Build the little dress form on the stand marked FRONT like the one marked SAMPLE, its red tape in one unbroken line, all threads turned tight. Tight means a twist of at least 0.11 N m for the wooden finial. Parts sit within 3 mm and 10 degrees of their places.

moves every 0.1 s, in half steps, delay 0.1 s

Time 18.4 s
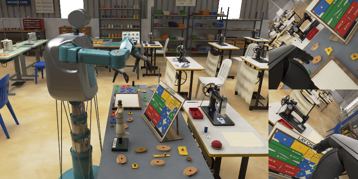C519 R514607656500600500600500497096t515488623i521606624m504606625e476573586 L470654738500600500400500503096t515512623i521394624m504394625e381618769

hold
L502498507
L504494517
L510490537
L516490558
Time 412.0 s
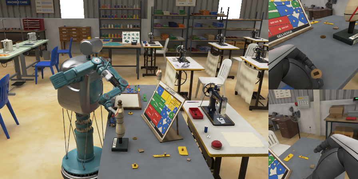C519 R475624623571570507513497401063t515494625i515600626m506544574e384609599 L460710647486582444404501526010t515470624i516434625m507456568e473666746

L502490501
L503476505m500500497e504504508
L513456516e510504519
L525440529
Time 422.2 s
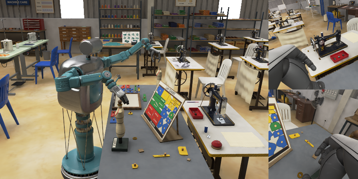C519 R487656617536591518548498412030t516515611i516576607m506544574e391614598 L550621798501588453400500499019t515477624i516429625m507457574e472622845

R535590480481468526500t500501497i500501500m500500501e553508508 L434472433494510500500e492490506
R532592475479470524500i500501500e552510510 L439476443487514502500
R530592468479470522500m500500501e549518510 L449478454485516503500
R525594458482474519500t500498500e542524509 L468482470485512503500
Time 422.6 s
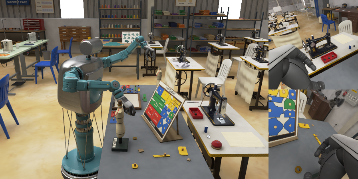C519 R494676612512599511568500426027t516517608i516575607m506544574e403616600 L536614784498587450400500506019t515477624i516429625m507457574e471620846

R522594453484478513500t500501500e536526510 L483486483487508502500
R515586455488486508500 L492492494493506502500
R508578460493492505500
R505560473
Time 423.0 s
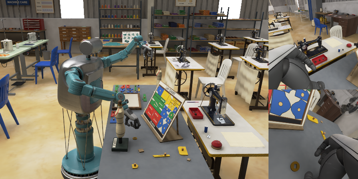C519 R498695603500600501579501438027t516517607i516575607m506544574e411621602 L531611779493582444401500512019t515477624i516429625m507457574e470620847

R503538487
R501516496
hold
hold
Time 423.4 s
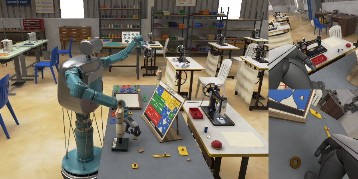C519 R498705599499600500580501439026t516518607i516575607m506544574e413626603 L531611779492582444401500513019t515477624i516429625m507457574e470620847

R506504508
R510510516
R516518521
R517524523
